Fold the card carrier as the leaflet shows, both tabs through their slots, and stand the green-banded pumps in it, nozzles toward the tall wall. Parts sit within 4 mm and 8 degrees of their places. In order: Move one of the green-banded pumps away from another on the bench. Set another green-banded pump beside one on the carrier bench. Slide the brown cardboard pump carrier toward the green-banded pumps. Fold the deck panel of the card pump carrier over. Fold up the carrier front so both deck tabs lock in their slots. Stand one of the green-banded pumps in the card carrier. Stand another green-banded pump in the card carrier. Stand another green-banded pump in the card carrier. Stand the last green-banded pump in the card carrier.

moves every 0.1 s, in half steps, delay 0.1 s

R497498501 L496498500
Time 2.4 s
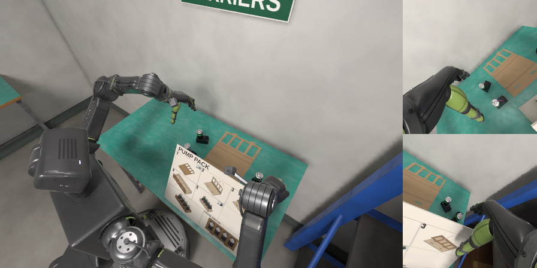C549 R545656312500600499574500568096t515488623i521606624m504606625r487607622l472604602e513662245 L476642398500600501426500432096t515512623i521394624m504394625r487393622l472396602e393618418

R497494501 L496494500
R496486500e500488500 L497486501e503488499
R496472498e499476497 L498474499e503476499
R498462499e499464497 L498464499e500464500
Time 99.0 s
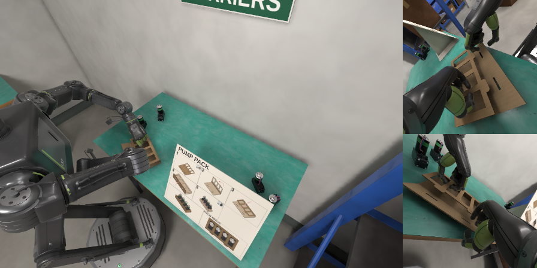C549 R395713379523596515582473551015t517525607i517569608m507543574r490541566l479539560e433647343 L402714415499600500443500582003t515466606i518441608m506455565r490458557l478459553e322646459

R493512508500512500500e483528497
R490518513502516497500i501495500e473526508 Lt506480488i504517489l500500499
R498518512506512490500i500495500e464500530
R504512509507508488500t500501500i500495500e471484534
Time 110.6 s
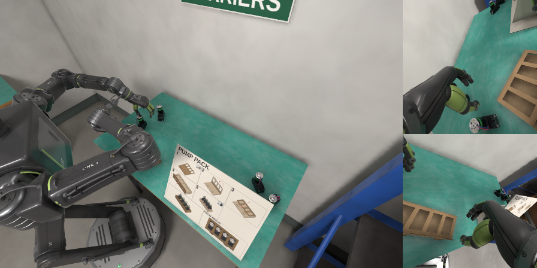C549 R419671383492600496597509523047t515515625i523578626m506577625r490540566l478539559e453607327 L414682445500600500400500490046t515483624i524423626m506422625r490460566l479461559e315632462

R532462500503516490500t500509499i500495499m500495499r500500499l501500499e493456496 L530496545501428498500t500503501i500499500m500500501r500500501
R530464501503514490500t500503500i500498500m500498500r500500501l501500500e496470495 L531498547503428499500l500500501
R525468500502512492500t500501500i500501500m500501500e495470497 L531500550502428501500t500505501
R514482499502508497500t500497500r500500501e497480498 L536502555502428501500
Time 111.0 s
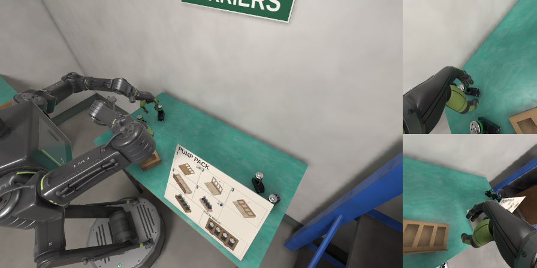C549 R426663384499600499599502512037t515521624i523573625m506573625r490540565l479539559e451597326 L421682455501600500420500441042t515481624i524424625m506424625r490460566l479461559e326638462

R504494498e497492501 L536508555502432501500
Rm500501500 L531516550502444501500
L524518539500462500500
L512510519500480500500
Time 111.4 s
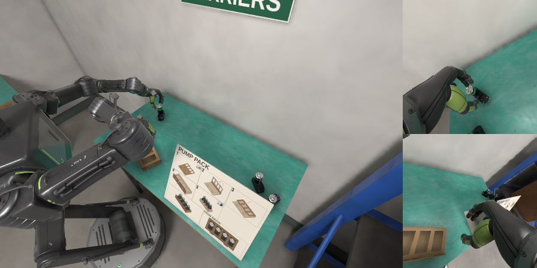C549 R429661385500600499600500508043t515518624i523576626m506576625r490540566l479539559e451594325 L428684467500600500457500410044t515483625i524424626m506424626r490460566l479461559e341643459

L502500504
hold
hold
B500499501
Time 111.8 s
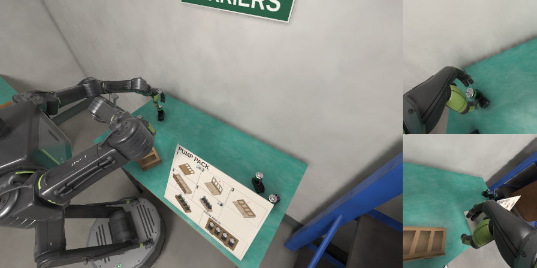C549 R428661385500600499600500508043t515518624i523576626m506576625r490540566l479539559e451594325 L430685470500600500466500406044t515483625i524424626m506424626r490460566l479461559e344644458

B502494507
B504485518
B508475531
B511466542
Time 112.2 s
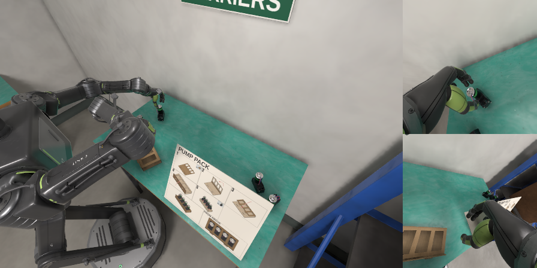C549 R429660385500600499599500511043t515518624i523576626m506576625r490540566l479539559e453594326 L428686471500600500468500405044t515483625i524424626m506424626r490460566l479461559e344644456

B514458552
B516451561
B518446567
B520442572
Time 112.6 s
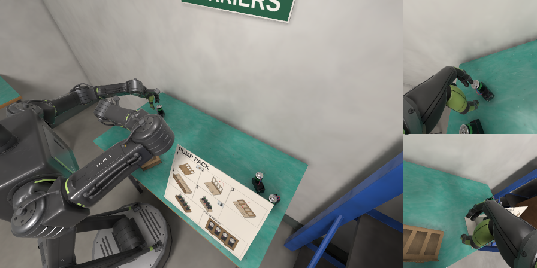C549 R435661384500600499597500525043t515518624i523576626m506576625r490540566l479539559e468594329 L421685469500600500482500402044t515483625i524424626m506424626r490460566l479461559e339644442

B521440575
B522438578
B521439576
B520442572
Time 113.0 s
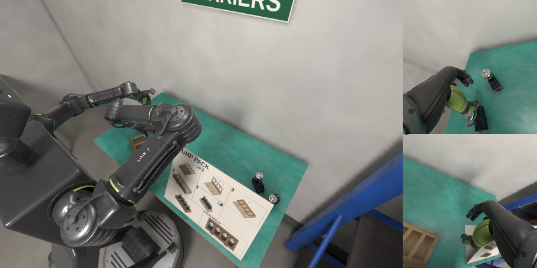C549 R442661385500600499588500547043t515518624i523576626m506576625r490540566l479539559e486594340 L410685465500600500505500400044t515483625i524424626m506424626r490460566l479461559e336644420

B519447567
B517452561
B514458553
B511465543
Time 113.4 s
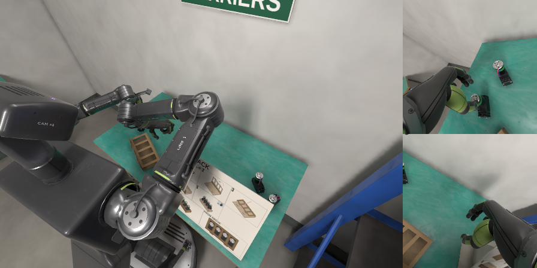C549 R450661388500600500577500564043t515518624i523576626m506576625r490540566l479539559e501594353 L402685459500600500525500403044t515483625i524424626m506424626r490460566l479461559e338644400

B508475531
L497498497 B505484520
hold
hold
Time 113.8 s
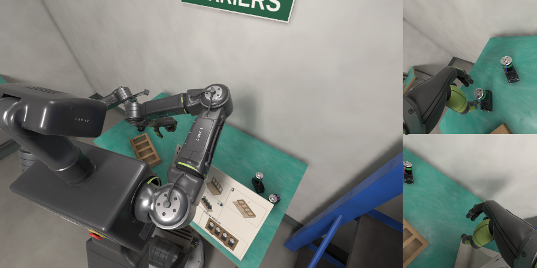C549 R453661390500600500570500571043t515518624i523576626m506576625r490540566l479539559e508594360 L398685456500600500535500406044t515483625i524424626m506424626r490460566l479461559e340644391

hold
hold
hold
hold
